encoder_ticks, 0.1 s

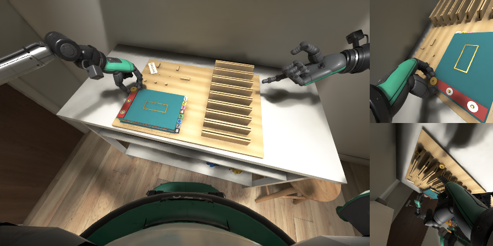R joints 25 65 -10 90 -48 79 -76, 498 -278 198, 19 95 26, 3 26 -97, 56, tips 17 21 106, 27 143 97, 6 40 64, -10 38 59, -21 38 54. L joints 68 69 -67 111 84 -53 -8, 498 213 68, -1 0 -100, -70 72 1, 26, tips 14 -27 124, 23 -69 125, 6 -66 125, -10 -40 60, -22 -41 55. Torso joints 233. Base. Head 1 52. Camera 131 2 446, 49 1 -87, 2 -100 0
2333,2785,1935,3069,1497,2952,1185,56,17,21,106,27,143,97,6,40,64,-10,38,59,-21,38,54,2818,2836,1291,3308,3003,1450,1956,26,14,-27,124,23,-69,125,6,-66,125,-10,-40,60,-22,-41,55,233,0,0,2048,2064,2645

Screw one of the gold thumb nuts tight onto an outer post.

2334,2784,1934,3069,1496,2952,1186,56,17,21,106,27,143,97,5,40,65,-10,38,60,-20,37,54,2807,2850,1281,3392,2770,1434,2331,26,14,-26,125,23,-68,125,6,-68,125,-10,-40,62,-22,-40,56,233,0,0,2048,2064,2644
